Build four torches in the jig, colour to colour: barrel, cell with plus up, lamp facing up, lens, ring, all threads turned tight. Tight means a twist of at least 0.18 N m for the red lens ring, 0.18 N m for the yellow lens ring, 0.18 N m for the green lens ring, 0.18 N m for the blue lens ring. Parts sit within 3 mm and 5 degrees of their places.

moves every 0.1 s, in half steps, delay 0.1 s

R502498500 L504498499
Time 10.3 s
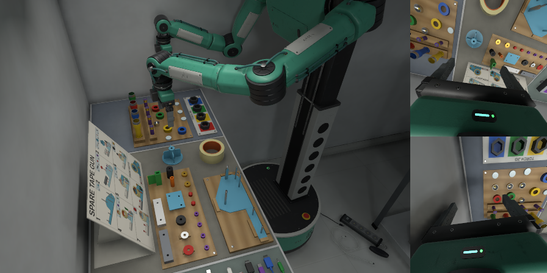C541 R453689594500600499539499408110e537668617 L466675474500600500539500408110e544607423

B501503504
B503509514
B505518527
B507527540
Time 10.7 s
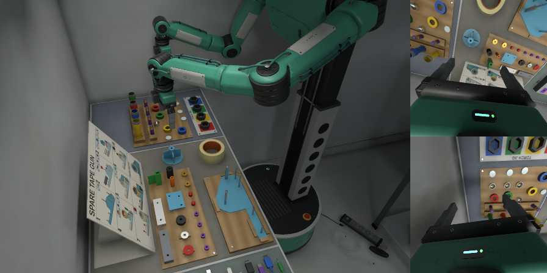C541 R451689585500600498543499410110e535668609 L469675465500600499543499410110e550607416

B509534552
R507494491 B510540561
B511545567
B511548571
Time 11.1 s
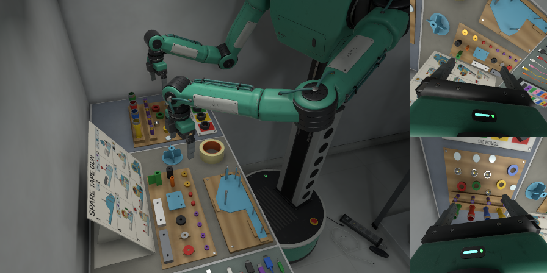C541 R451689535500600499559499419110e528668576 L490675421500600500559500419110e578607389

B511547572
B511546572
B510544567
B510540560
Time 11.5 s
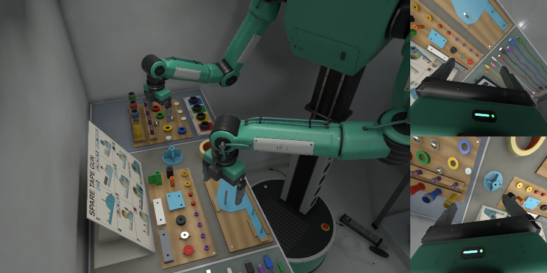C541 R461689480500600499575499434110e527668537 L524675377500600500574500433110e616607365

B509533550
B507525538
B504516526
B502507512
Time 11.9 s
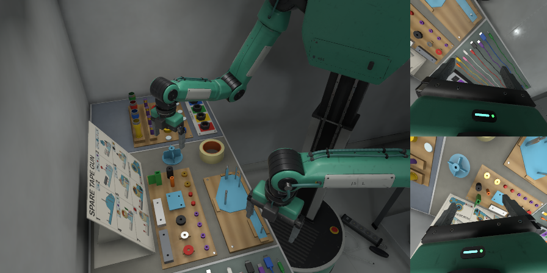C541 R473688449500600500583500444110e531668514 L548675354499600500582501443110e640607355

hold
hold
hold
hold
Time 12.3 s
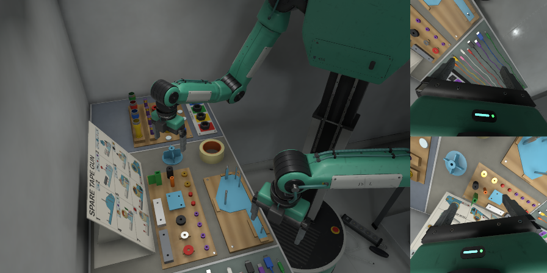C541 R471689450500600499583499444110e531668514 L547675356500600500582500443110e641607355

hold
hold
hold
R501498504
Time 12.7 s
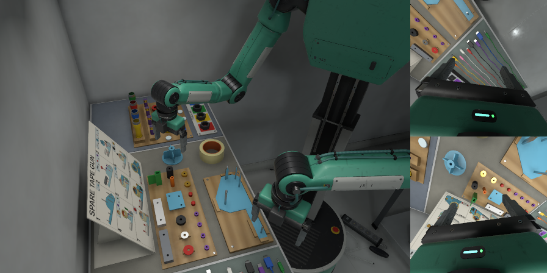C541 R472689449500600499583499444110e531668513 L548675355500600500582500443110e641607355

hold
R502498502500500500460
R490496516500508500460
R475492536500520500460
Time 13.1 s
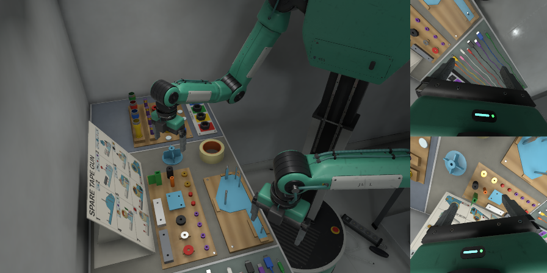C541 R471689451500600499581499442087e531668514 L547675355500600500582500443110e641607355

R458498559500526500460
R445506577500526500477
R438510584500526502500
R436512585500526502500
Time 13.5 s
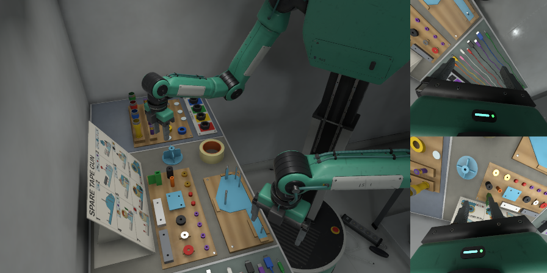C541 R459690467500600499568499427046e528667520 L547675355500600500582500443110e641607355

R440514582500526502500
R440514584500526500500
R440514582500526500500
R440514582500526502500
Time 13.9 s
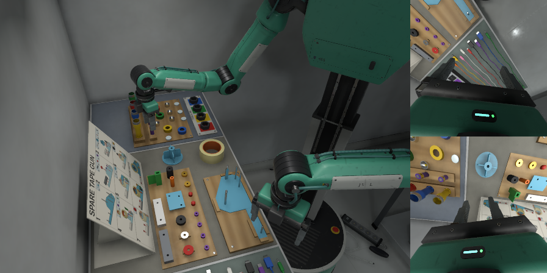C541 R446694485501600499552499415046e525664526 L547675355500600500582500443110e641607355

R440514582500526502500
R440516582500526502500
R446516573500526502500
R457514561500526502500
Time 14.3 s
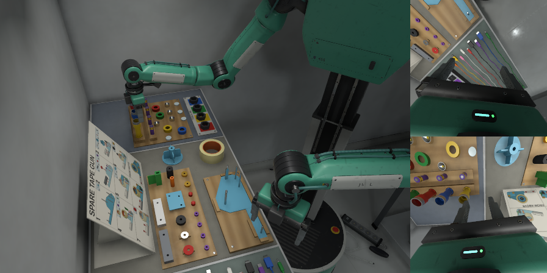C541 R432699503500600499534499406046e519660530 L547675355500600500582500443110e641607355

R468510545500516502500
R480510529
R490506516
R497504509
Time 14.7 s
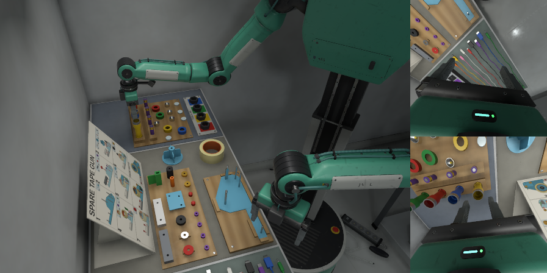C541 R427702510500600499527499404046e517658532 L547675355500600500582500443110e641607354

hold
R504498501500502500500
hold
hold
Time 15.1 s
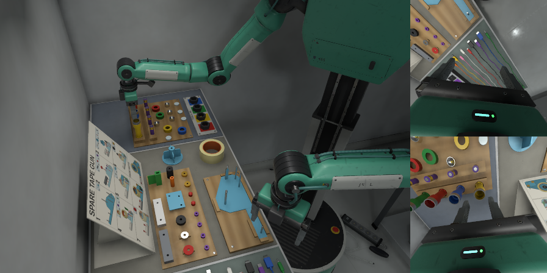C541 R427702510500600499527499404046e517658532 L547675355500600500582500443110e641607355

hold
hold
R506496499
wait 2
R504496501
Re495496505
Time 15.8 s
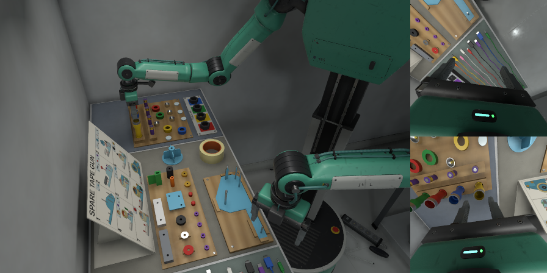C541 R427702510500600499527499404046e517658532 L547675355500600500582500443110e641607354

Re490486526
R502496500e484478543
Re484478541
hold
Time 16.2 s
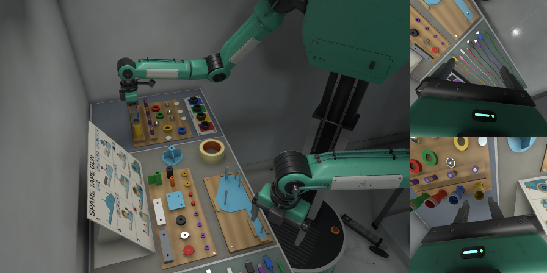C541 R427702510500600499527499404046e515655540 L547675355500600500582500443110e641607355

hold
R504496499
hold
hold
